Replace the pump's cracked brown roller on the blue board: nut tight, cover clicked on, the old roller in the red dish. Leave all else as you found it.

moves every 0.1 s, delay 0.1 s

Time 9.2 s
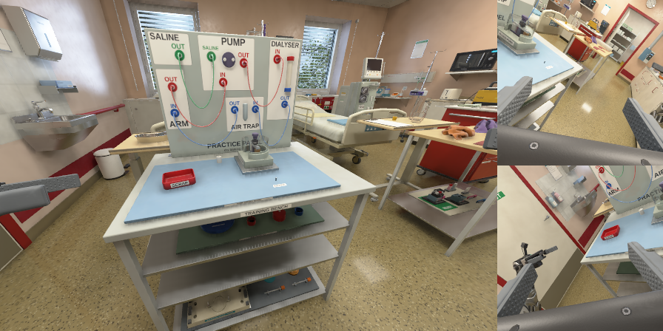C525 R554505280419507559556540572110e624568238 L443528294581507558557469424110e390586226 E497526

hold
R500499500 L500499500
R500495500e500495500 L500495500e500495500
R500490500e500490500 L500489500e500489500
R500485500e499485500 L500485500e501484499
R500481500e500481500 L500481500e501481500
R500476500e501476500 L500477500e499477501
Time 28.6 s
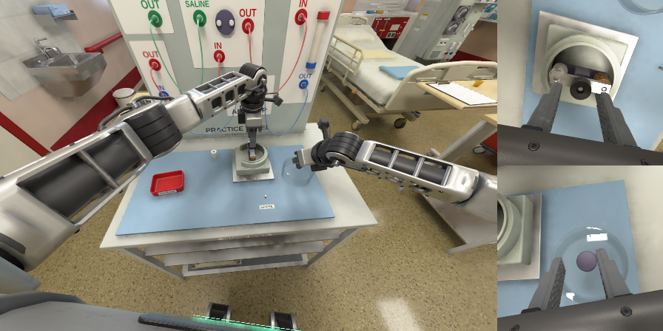C548 R546604351487579560598500521038e609555273 L504598366500600500510500401044e457544310 E506548

R493472485500509500500e500490506 L500514500
R495480489500507500500e499492506 L500509500
R497490494
R499497498 L500501500
R500500500
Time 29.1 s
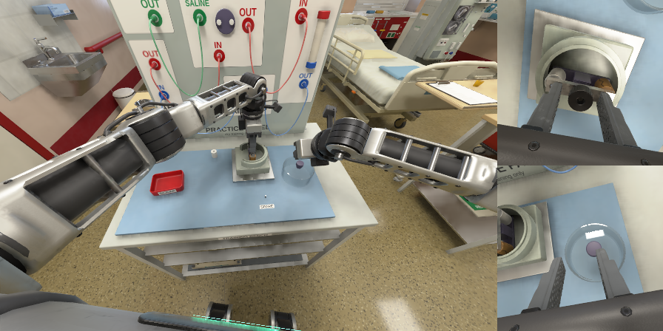C548 R543592345494579561600500510038e609551275 L504603366500600500510500401044e458546310 E506548

hold
L500500500500500500460
L500500500500500500460
L500500500500500500465
hold
L500500500500495500500
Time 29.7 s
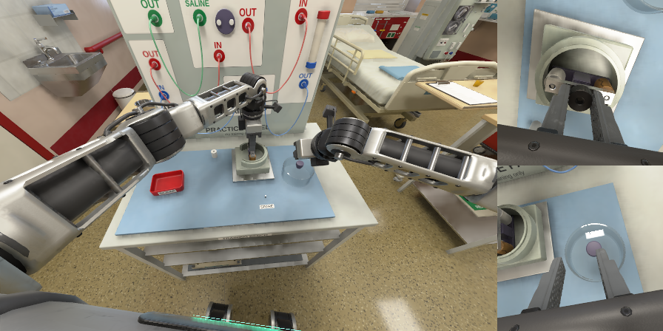C548 R543592345494579560599500510038e609551275 L504603366500600500510500401026e458546310 E506548

L500500500500475500500
L500500500500456500500
L500500500500447500500
L501500500500446500500
L501500500500446500500
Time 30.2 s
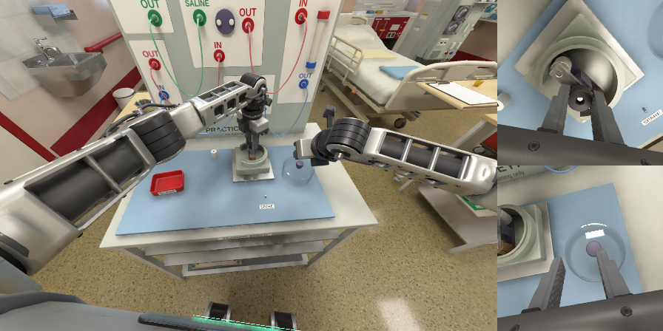C548 R543593345494579560599500510038e609551275 L504603366500600500569500427026e459547310 E506548

L501500500500445500500
L501500500500445500500e503504498
L501500500500446500500
L501500500500446499500
L501500500500445499500
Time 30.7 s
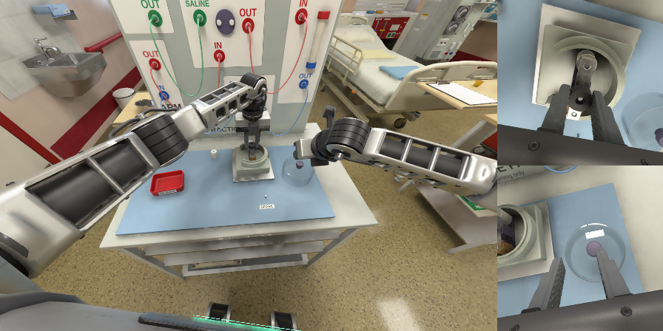C548 R544593345494579560599500510038e609551275 L504603366500600500598500520026e460548309 E506548

L501500500500445499500
L501500500500446499500
L501500500500446499500
L501500500500446499500e503507497
L501500500500446499500
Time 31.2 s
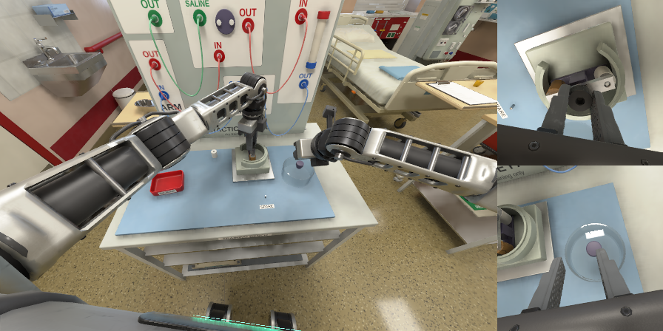C548 R543593345494579560599500510038e609551275 L504603366500600500534500594026e460550308 E506548

L501500500500445499500
L501500501501445499500
L501500501501451499500
L501500501501471500500
L501500501501490500500
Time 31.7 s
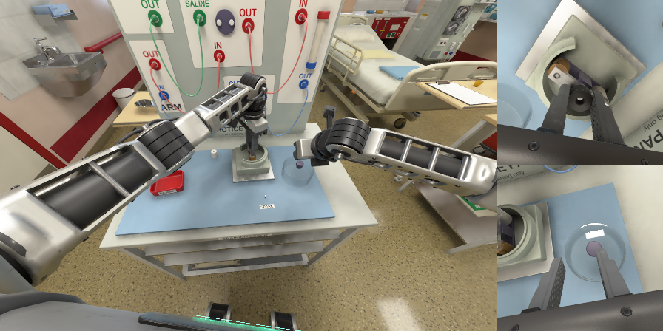C548 R543593345494579560599500510038e609551275 L504603366500600500444500583026e462552307 E506548

hold
hold
L501500501501501500510
L501500501501501500509
hold
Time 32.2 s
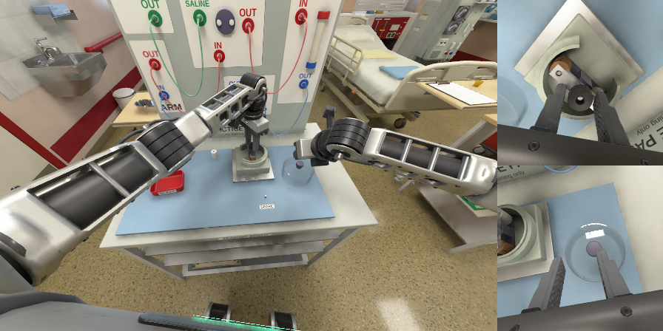C548 R543593345494579560599500510038e609551275 L504603366500600500441500581035e462552307 E506548

L499500500500500500500
L499501500500505500500
L500501500500527500500
L500500500500549500500
L499499500500558500500
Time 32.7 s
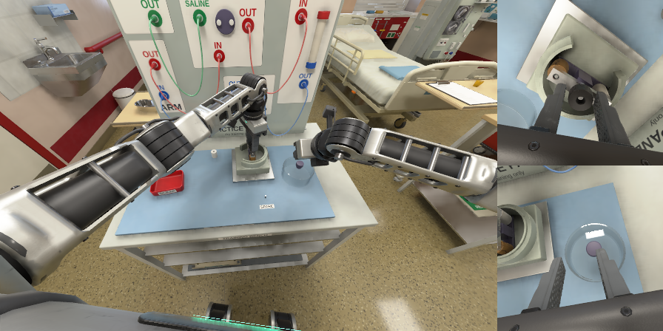C548 R543593345494579560599500510038e609551275 L504603366500600500465500594035e462552307 E506548

L500500500500559500500
L500500500500560500500
L500500500500560500500
L500500500500560500500
L500500500500560500500
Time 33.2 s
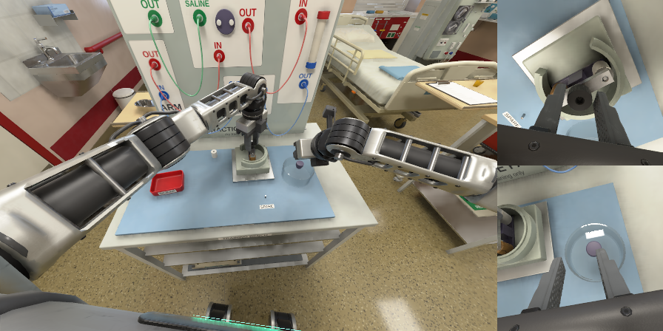C548 R543593345494579560599500510038e609551275 L504603366500600500569500573035e460549309 E506548

L500499500500559500500
L500500500500559500500e500499500
L500500500500560500500
L500500500500560500500
L500500501501560500500
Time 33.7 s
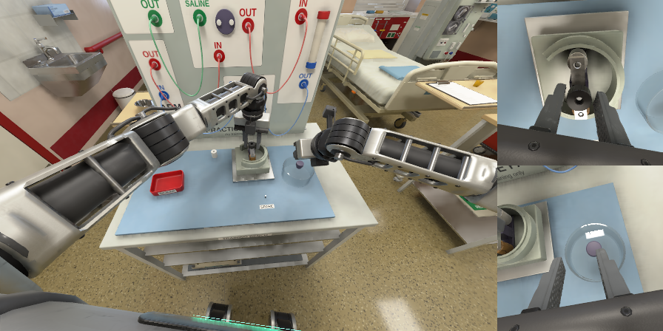C548 R543593345494579560599500510038e609551275 L504603366500600500595500470035e460548309 E506548

L500500500500560500500
L500500500500559500500
L500500500500559500500
L500500500500560500500
L500500500500560500500
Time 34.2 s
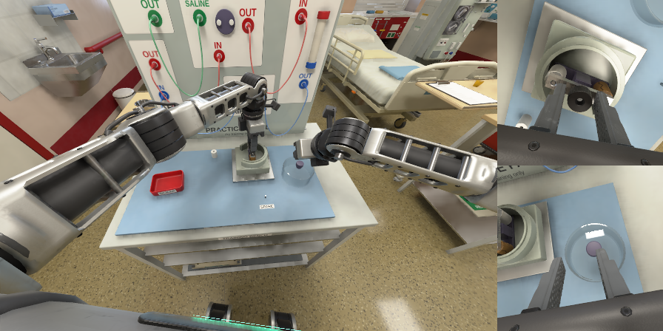C548 R543593345494579560599500510038e609551275 L504603366500600500515500401035e459546310 E506548

L500500500500560500500
L500500500500559500500
L500500500500559500500e501500501
L500500500500560500500
L500500500500560500500
